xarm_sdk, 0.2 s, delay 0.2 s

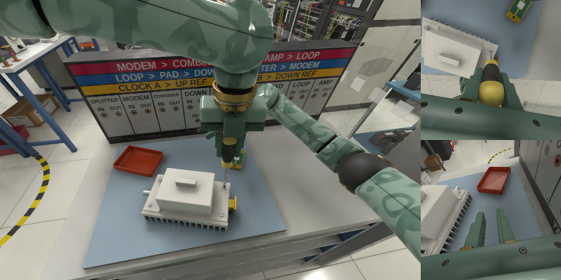R 568 -54 128, -8 88 -46, 100 10 0, 20. L 404 -79 218, -1 0 -100, -13 -99 0, 29. Base. Head -7 44. Camera 161 -10 491, 71 -9 -70, -12 -99 0
right.set_servo_cartesian([568.4, -53.5, 128.5, 179.6, -62.4, 95.9])
right.set_gripper_position(152)
left.set_servo_cartesian([403.5, -79.4, 218.2, 179.9, 0.8, -7.4])
left.set_gripper_position(222)
base.move(0.0, 0.0, 0.0)
head.move(-7.1, 44.1)

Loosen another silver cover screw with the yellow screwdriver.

right.set_servo_cartesian([568.7, -53.3, 128.3, 179.7, -62.4, 95.8])
left.set_servo_cartesian([404.7, -79.8, 214.7, 180.8, 0.1, 42.5])
left.set_gripper_position(0)
base.move(0.1, 0.0, 0.0)
